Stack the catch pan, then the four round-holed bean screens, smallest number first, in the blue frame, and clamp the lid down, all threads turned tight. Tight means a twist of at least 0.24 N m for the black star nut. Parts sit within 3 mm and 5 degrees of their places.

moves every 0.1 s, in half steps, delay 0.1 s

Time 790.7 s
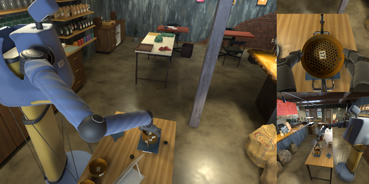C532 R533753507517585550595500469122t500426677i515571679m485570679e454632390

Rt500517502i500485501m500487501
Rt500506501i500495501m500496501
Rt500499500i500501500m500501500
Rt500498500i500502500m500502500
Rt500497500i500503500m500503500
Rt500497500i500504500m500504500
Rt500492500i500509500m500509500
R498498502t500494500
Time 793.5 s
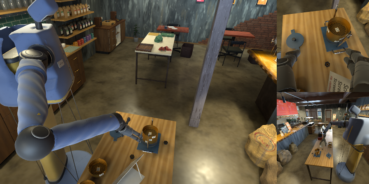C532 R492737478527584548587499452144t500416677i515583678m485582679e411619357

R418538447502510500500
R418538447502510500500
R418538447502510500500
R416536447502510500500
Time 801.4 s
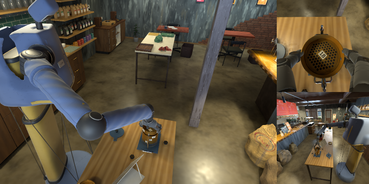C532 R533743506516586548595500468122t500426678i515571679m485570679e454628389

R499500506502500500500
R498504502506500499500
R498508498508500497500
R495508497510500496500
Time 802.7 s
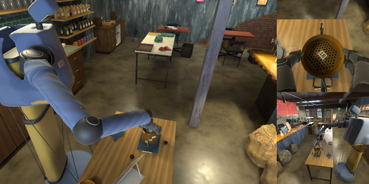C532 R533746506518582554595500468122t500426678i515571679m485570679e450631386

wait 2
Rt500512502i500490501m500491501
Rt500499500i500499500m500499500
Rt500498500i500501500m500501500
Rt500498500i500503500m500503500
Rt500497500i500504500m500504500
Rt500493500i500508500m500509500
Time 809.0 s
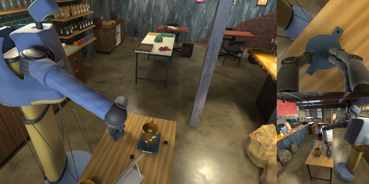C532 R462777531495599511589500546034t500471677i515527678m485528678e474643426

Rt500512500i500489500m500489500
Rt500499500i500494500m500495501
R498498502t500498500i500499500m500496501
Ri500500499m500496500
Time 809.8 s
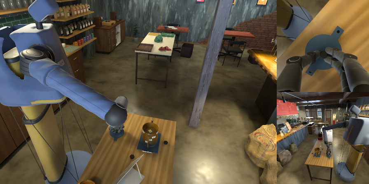C532 R462777531495599511589500546012t500481676i515516678m485515677e474644426

R500470502500502500500t500516493m500490496
R502446502t500517493i500484494m500489496
R506420499500504500500t500519492i500482493m500487495e507452483
R513408496500506500500e509438478
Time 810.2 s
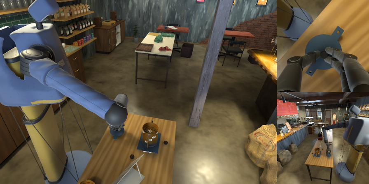C532 R462770531495599511589500545011t500482676i515517678m485515677e474641424

R529400491500506500500e506430475
R544400486500506500500t500518492i500483493m500488495e499434470
R560406482500506500500e497432470
R571418478500506500500e495434468
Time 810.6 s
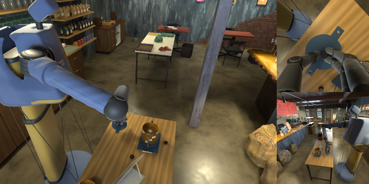C532 R470749529496599512592499540011t500482676i515517678m485515677e476627419

R581430474498506500500
R586440471
R592446470500504500500
R594450470500506500500e493460481
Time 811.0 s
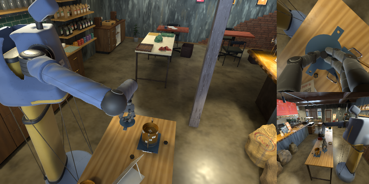C532 R490734522496599512593499537011t500482676i515517678m485515677e474613412

R594450470500506500500e496464488
R595450472500506498500t500517493m500489496e496470490
R594456470500506498500e497472492
R594466470500504498500e502476502
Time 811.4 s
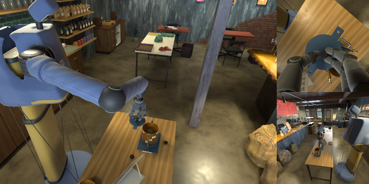C532 R511725515496599513595499532011t500482676i515517678m485515677e473606410

R586482471500506498500e508490509
R571500478500506498500e506500509
R544520486
R519530493
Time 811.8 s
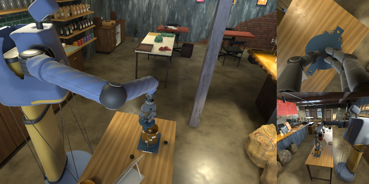C532 R526725510497599513596499530011t500482676i515517678m485515677e474604412

R504520497
R496506503
hold
R496496503
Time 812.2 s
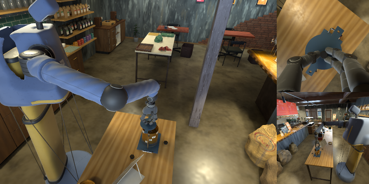C532 R527729509497599513596499530011t500482676i515517678m485515677e475607413

hold
hold
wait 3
R498492502
hold
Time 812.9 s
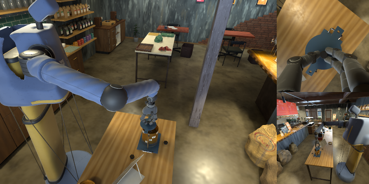C532 R528729509497599513596499529011t500482676i515517678m485515677e474607413

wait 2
R498494500
R504494499
R508496501
R508496501
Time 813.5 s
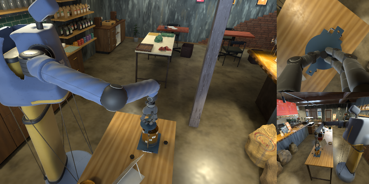C532 R528729509498599513596499530011t500482676i515517678m485515677e475607413

R508496501498500498500
R508494501
R508496501
R508498499
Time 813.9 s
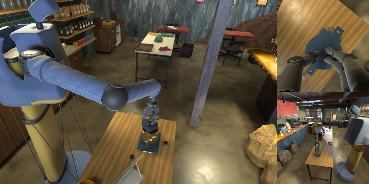C532 R531729508498599512596498530011t500482676i515517678m485515677e475607414

R508498499
R506500501
R502502502
R498504502
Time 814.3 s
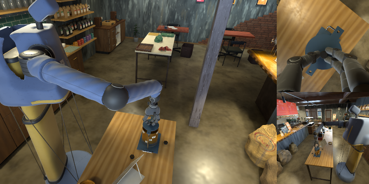C532 R533731508498599512596498530011t500482676i515517678m485515677e476608415

R498504502
R498504502
R496504501
R496506501
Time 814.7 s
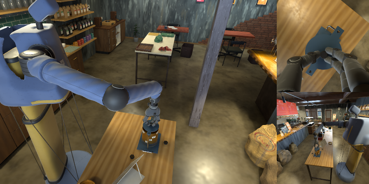C532 R533733508498599512595498530011t500482676i515517678m485515677e476609415

R498506500
R498506502e503504506
R498506502e503504506
R496506503e503506506
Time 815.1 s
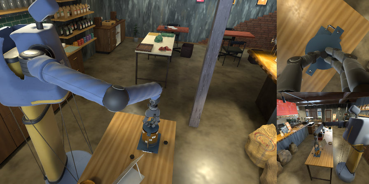C532 R533735508498599512595498530011t500482676i515517678m485515677e476610416

R496506501
R498504500
R498502500
hold
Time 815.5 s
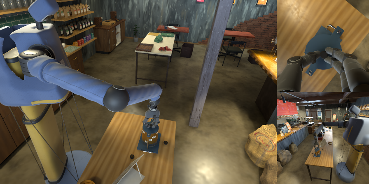C532 R533737508498599512596498530011t500482676i515517678m485515677e476611416

hold
hold
R496498503t500512495i500488495m500493497
Rt500503499i500496499m500498499
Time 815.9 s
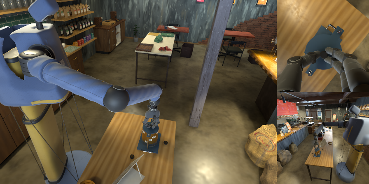C532 R533738508498599512596498530011t500482676i515517678m485515677e476611416

Rt500499500i500501500m500501500
Rt500498500i500502500m500502500
Rt500497500i500503500m500503500
Rt500496500i500505500m500505500
Rt500486499i500514499m500515500
Rt500485500m500518501
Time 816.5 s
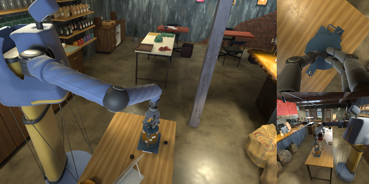C532 R533738508498599512596498530021t500477677i515522679m485519677e476611416

R498496500t500491500i500508500m500517501
Rt500498500m500512500
R498492502m500507500
R496470501t500501500m500498500
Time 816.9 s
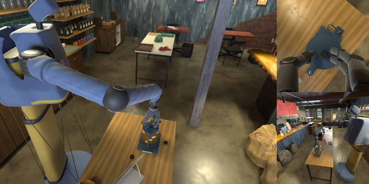C532 R533738508498599512596498530046t500465676i515532678m485537678e476611416

R493448497500498500500t500501500m500494500
R485438484500490500500m500493500
R476442476500478498500e487464472
R475460474500462498500e490464479
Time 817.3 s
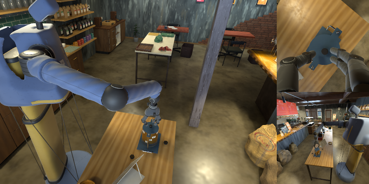C532 R531729506498599512595498532043t500467676i515532678m485534678e475607413

R476482476498450498500
R476496478498444498500
R475502474500442498500
R472504468499442496500
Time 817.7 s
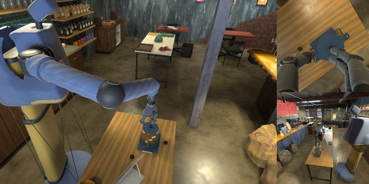C532 R526725500497599510578496562042t500467676i515532678m485532678e472601409

R466510465497442496500e489490482
R464514465497442496500e489490486
R463518464500442498500e487490480
R465520463500444498500
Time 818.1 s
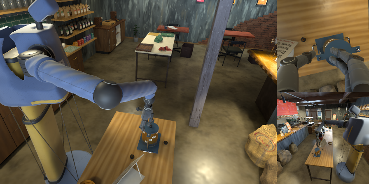C532 R520727493496600508544495590042t500467676i515532678m485532678e469598404

R465520463497442496500
R466520465497442496500
R466520465499444496500
R466522467499444496500e484496478
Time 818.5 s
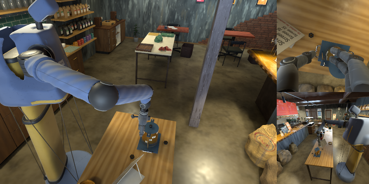C532 R512733483496600504497496600042t500467676i515532678m485532678e465597398

R468524467499442496500
R471524470497442496500
R471528472497442496500
R474530476499442496500e482534475
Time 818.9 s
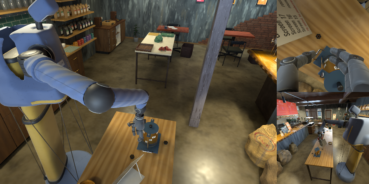C532 R506739476498600502456497590042t500467676i515532678m485532678e462597395

R476532476500444498500
R475542474500452498500
R476554476499462496500
R476574478500478498500
